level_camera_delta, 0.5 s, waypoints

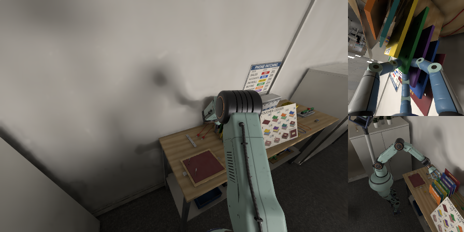R 377 521 711, 68 49 55, -57 -12 81, 21, tips 0 -19 147, 16 9 147, -16 9 147. Base. Camera 738, 0 57 82, 100 0 0

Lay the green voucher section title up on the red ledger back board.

R503500501500500500479t500502500i491496499m509495500
